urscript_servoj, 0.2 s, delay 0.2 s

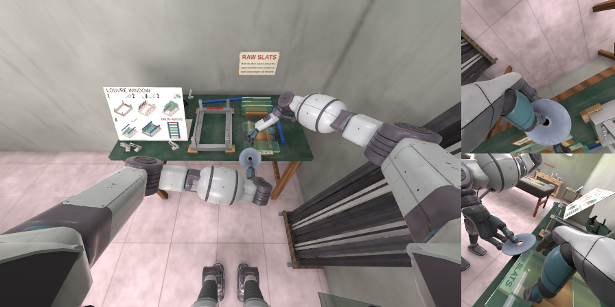R joints 73 36 -83 64 116 -72 -76, 684 -172 49, -20 0 -98, -11 99 2, 90, tips 24 0 153, 33 111 155, 10 110 152. L joints 59 15 -104 99 -4 -81 -74, 564 -111 -11, 100 -2 -7, 7 7 100, 2, tips 24 -43 153, 34 -67 155, 8 -64 153. Torso joints 556. Base. Head 0 54. Camera 110 4 726, 59 0 -81, 0 -100 0
servoj([1.2821, 0.6260, -1.4444, 1.1202, 2.0275, -1.2540, -1.3321]) # right
rq_move(62) # right
set_thumb([0.024, 0.000, 0.153]) # right
set_index([0.033, 0.111, 0.155]) # right
set_middle([0.010, 0.110, 0.152]) # right
servoj([1.0234, 0.2592, -1.8104, 1.7208, -0.0723, -1.4163, -1.2884]) # left
rq_move(252) # left
set_thumb([0.024, -0.043, 0.153]) # left
set_index([0.034, -0.067, 0.155]) # left
set_middle([0.008, -0.064, 0.153]) # left
set_torso([0.556])
set_base([0.000, 0.000, 0.0000])
set_head([0.0015, 0.9507])

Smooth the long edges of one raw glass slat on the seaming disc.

servoj([1.2632, 0.6065, -1.4404, 1.0668, 2.0438, -1.2687, -1.3750]) # right
rq_move(70) # right
set_thumb([0.021, 0.006, 0.154]) # right
set_index([0.033, 0.112, 0.155]) # right
set_middle([0.009, 0.112, 0.154]) # right
servoj([1.0180, 0.0746, -1.8103, 1.5567, -0.0367, -1.4520, -1.3355]) # left
rq_move(255) # left
set_thumb([0.028, -0.078, 0.138]) # left
set_index([0.031, -0.052, 0.149]) # left
set_middle([0.008, -0.059, 0.151]) # left
set_torso([0.553])
